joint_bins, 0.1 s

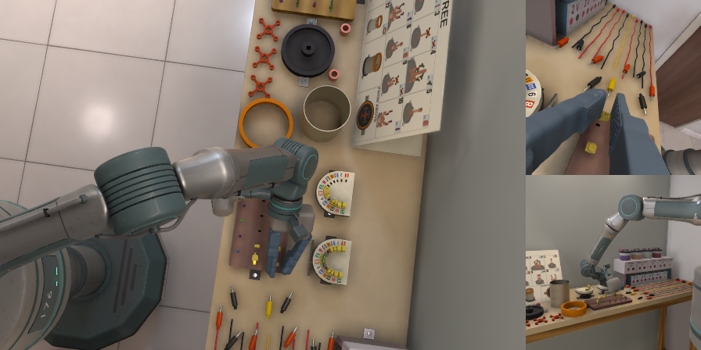R joints -29 77 68 131 -79 140, 604 106 62, -1 -85 -53, -99 -7 14, 11. Torso joints 380. Base. Camera 559 135 1301, 0 13 -99, 99 13 1

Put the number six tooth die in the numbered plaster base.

127 118 140 123 136 121 26 128 128 128 128
